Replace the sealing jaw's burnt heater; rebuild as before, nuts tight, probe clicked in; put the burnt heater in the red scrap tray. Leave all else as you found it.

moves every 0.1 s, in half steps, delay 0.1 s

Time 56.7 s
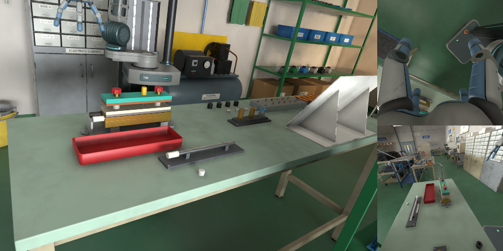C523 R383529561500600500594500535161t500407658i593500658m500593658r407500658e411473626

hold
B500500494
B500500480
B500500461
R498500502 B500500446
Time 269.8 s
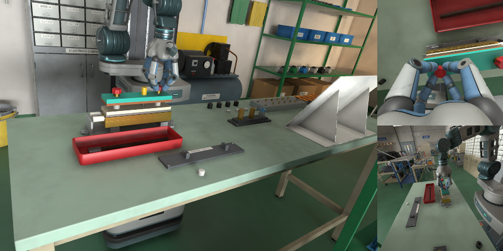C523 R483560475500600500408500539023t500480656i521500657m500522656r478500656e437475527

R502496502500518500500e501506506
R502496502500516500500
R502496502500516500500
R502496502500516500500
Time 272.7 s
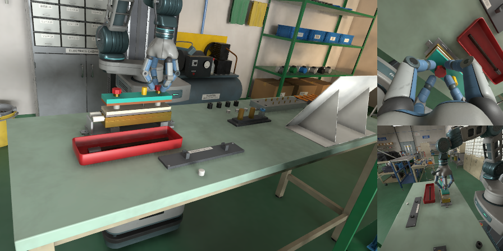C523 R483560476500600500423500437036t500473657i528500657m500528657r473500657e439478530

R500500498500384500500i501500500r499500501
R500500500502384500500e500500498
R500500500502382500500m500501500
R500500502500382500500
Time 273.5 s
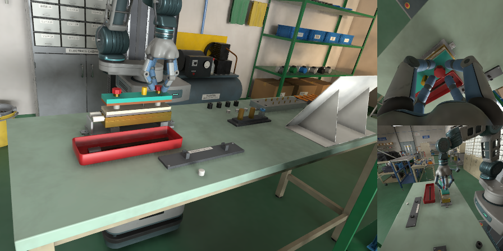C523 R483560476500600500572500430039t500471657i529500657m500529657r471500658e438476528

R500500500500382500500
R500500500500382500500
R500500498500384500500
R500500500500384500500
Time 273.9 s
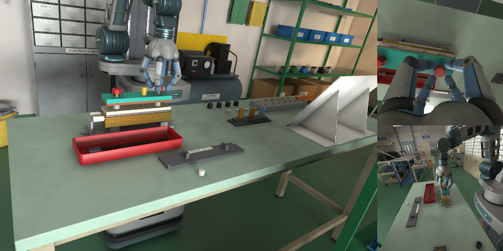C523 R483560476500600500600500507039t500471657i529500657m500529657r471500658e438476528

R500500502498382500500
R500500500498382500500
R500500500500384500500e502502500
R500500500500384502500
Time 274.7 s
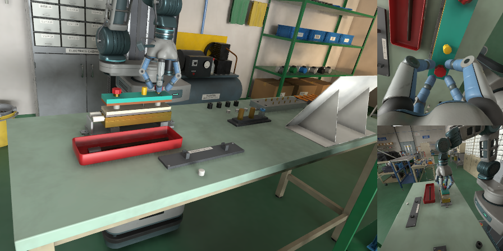C523 R483560476500600500482500598039t500471657i529500657m500529657r471500658e437474527

R500500500500474500500
hold
hold
Rt500506500i495500500m500494500r505500500
Rt500510500i490500500m500489500
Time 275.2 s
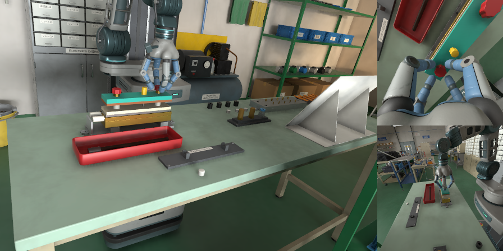C523 R483560476500600500462500592039t500471657i529500657m500529657r471500658e437474527

Rt500505500r506500500
R500500500500508500500t500505500i495500500m500495500r506500500
R500500500500546500500t500500499i501500499m500500499r506500499
R500502500500588500500t500505498i493500497m500493497r505500498
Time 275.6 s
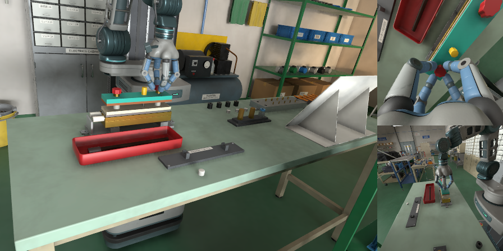C523 R483560476500600500464500593027t500477658i523500658m500523659r477500658e437474527

R500502500500612500500t500511495i483500492m500483492r512500493e501508504
R500500500500618500500t500516493i475500488m500476488r519500489
R500500502500618500500t500516492i475500487m500476487r520500488
R500500500500616500500r520500489
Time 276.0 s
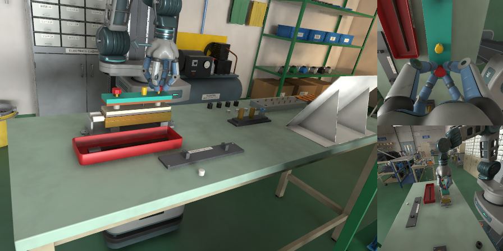C523 R483560476500600500534500594024t500478657i522500657m500521658r479500657e437475527

R500500502500616500500
R500500502500618500500
R502498502500618500500e503506505
R502498502500616500500
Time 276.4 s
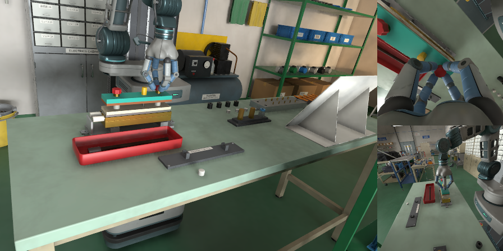C523 R483560475500600500593500537023t500479657i522500657m500521657r479500657e437475528

R502500502500616500500
R502500502500616500500
R502498502500616500500
R502500502500616500500e503506505
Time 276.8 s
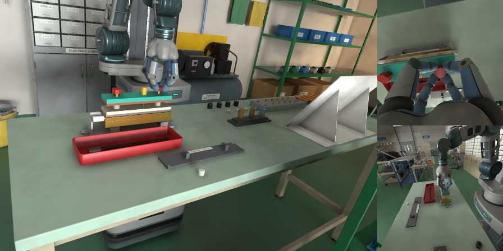C523 R483560475500600500590500456023t500479657i522500657m500521657r479500657e438476528

R502500502500618500500
R502498502500618500500
R502500500500616500500
R502500502500616500500e503506507
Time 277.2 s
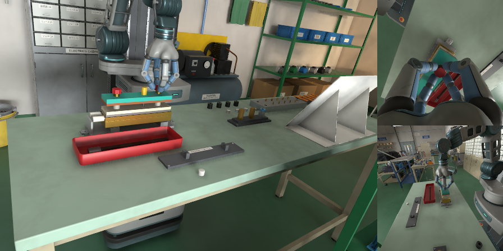C523 R483560476500600500526500403023t500479657i522500657m500521657r479500657e438477529

R504498501500616500500
R504500501500616500500
R504500501498616500500
R502498500498618500500
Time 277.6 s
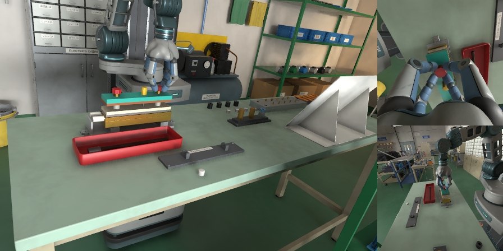C523 R483560476499600501446500416023t500479657i522500657m500521657r479500657e439478529

R502498500500618498500e501508506
R502500500500616498500
R502500500498616500500
R502500500500612500500
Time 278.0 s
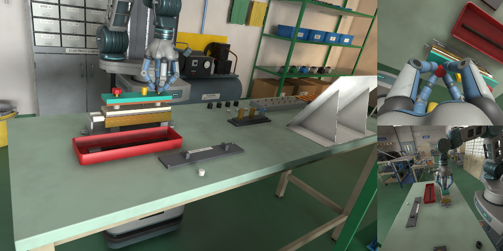C523 R483560476500600500401500485023t500479657i522500657m500521657r479500657e439479530

R502498500500592500500
R502498500500568500500
R502500500500556500500
R500498500500554500500e505510507
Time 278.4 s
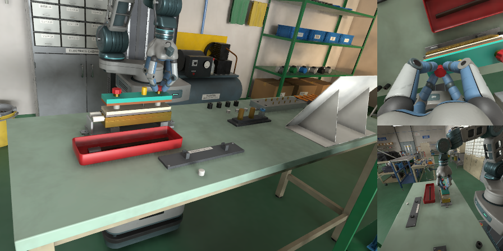C523 R483560476500600500413500549023t500479657i522500657m500521657r479500657e439479531

R502498500500540500500e510518512
hold
Rt500511495i483500492m501483492r513500494
R500500500500500498500t500512495i481500491m501480491r515500493
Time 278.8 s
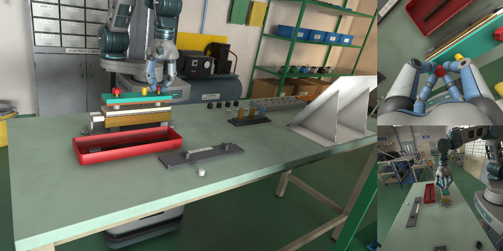C523 R483560476499600500430500571023t500479657i522500657m500521657r479500657e441481532

Rt500514493i478500489m501478488r517500491
Rt500515493i476500488m501476487r519500490
Rt500509496i485500493m501485493r511500495
Rt500503499i496500498m500496498r503500499
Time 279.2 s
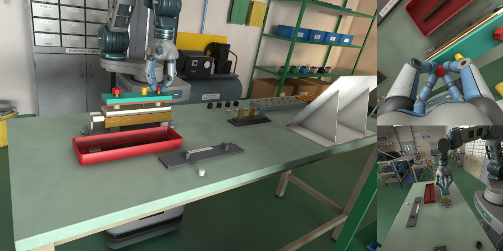C523 R483560476500600500430500571024t500479657i522500658m500521658r479500657e440481532

R502500500500488500500t500499500i501500500m500502500r499500500
R502500500500448500500t500497500i503500500m500503500r497500500
R500500500500408500500t500495500i505500500m500506500r494500500
R500500500500388500500t500493500i506500499m500507499r493500500e490482486
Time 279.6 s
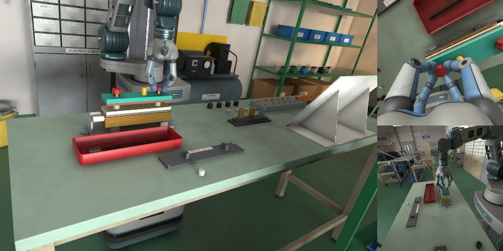C523 R483560476500600500415500553029t500476657i525500658m500524658r477500657e440481532

R500500498500384500500t500495500m500505499r495500500
R500500498500382500500i502500500m500502500
R500498500500382500500
R500500502500384500500
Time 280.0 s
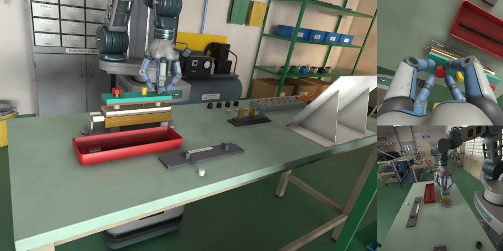C523 R483560476500600500404500472040t500471657i530500657m500529657r472500657e439478530

R500500500500384500500i499500500
R500500500500384500500
R500500500500382500500e502500500
R500500500500382500500
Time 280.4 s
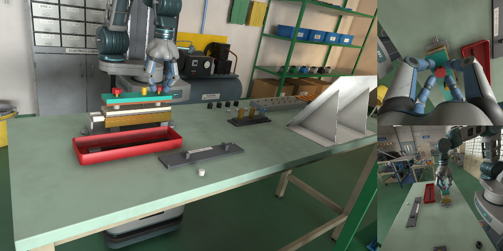C523 R483560476500600500457500410040t500471657i529500658m500529658r471500657e438476529

R500500502500384500500
R500500500500384500500
R500500498500384502500
R500500500500382502500
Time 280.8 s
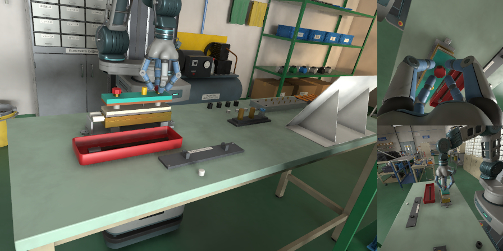C523 R483560476500600500539500408040t500471657i529500658m500529658r471500657e438476529

R500500500500382500500e500502500
R500500500500384500500
R500498502500384500500
R500500500500384500500
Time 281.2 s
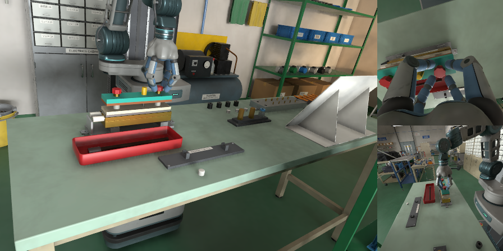C523 R483560476500600500595500468040t500471657i529500658m500529658r471500657e438476528

R500500498500384500500
R500500500500382500500
R502500500500382500500
R500500500500384500500
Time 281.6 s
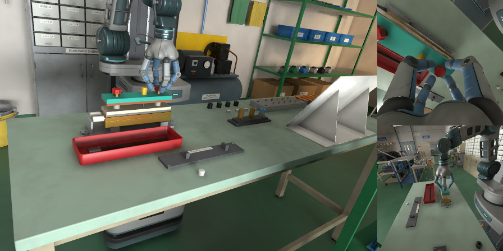C523 R483560476500600500587499549040t500471657i529500658m500529658r471500657e437475527

R500500500498384500500
R500500500498382500500e501504504
R500500500500382500500
R500500502500384502500
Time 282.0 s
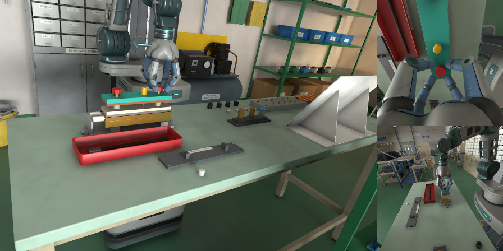C523 R483560476500600500521500598040t500471657i529500658m500529658r471500657e437474527

R502500500500394500500
R500500500500434500500
hold
hold
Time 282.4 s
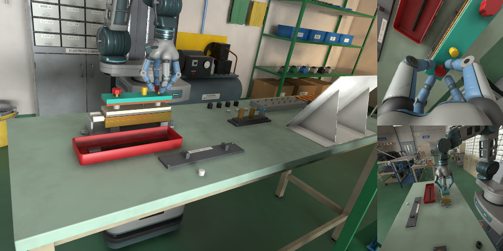C523 R483560476500600500461500592040t500471657i529500658m500529658r471500657e437474527

hold
hold
Rt500507500i493500500m500492500r506500501
Rt500502500i497500499m500497499r502500500
Rt500507498i490500496m500489496r509500497
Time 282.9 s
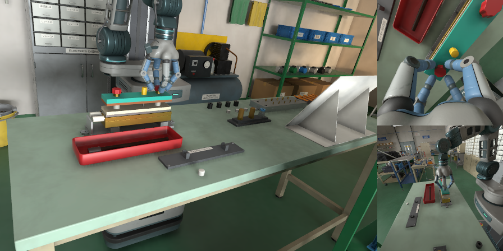C523 R483560476500600500462500592034t500474658i526500658m500526658r473500657e437474527

R500498500500508500500t500505500i495500500m500495500r505500500
R500498500500546500500i502500501m500497501
R500500500500588500500t500499500i500500501m500501500r499500500
R500502500500612500500t500505497i490500495m500491495r508500496
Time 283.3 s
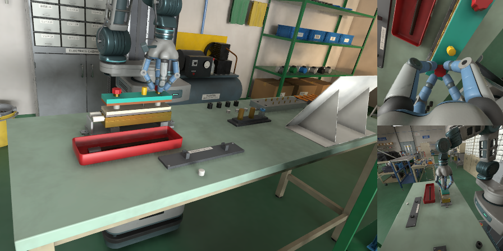C523 R483560476500600500482500598027t500477658i525500658m500523658r478500658e437474527

R500502500500618500500t500511494i482500491m500482490r516500491
R500500500500618500500t500514493i480500489m500480489r520500489e503508505
R500498500500616500500m500482490
R500498500500616500500t500512494m500482491
